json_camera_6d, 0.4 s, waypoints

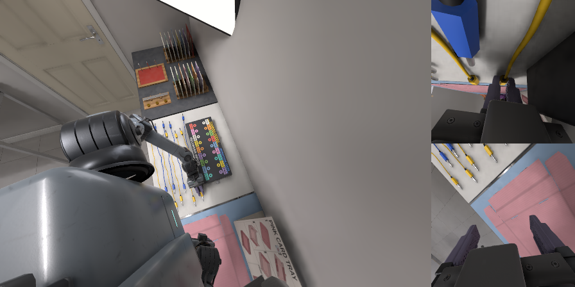R -85 434 650, -27 31 91, 95 26 20, 94. L -93 313 924, 30 88 37, 95 -33 2, 14. Head 64 68. Camera 993, 0 -37 -93
{"right": {"position": [-0.085, 0.434, 0.650], "rotation": [0.176, -0.915, 0.364, 0.945, 0.260, 0.196], "gripper": 0.094}, "left": {"position": [-0.093, 0.313, 0.924], "rotation": [-0.133, -0.344, 0.929, 0.945, -0.326, 0.015], "gripper": 0.014}, "head": [1.117, 1.187]}

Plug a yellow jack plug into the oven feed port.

{"right": {"position": [-0.085, 0.434, 0.650], "rotation": [0.176, -0.915, 0.364, 0.946, 0.260, 0.196], "gripper": 0.094}, "left": {"position": [-0.091, 0.284, 0.887], "rotation": [-0.068, -0.436, 0.897, 0.963, -0.263, -0.055], "gripper": 0.000}, "head": [1.116, 1.187]}
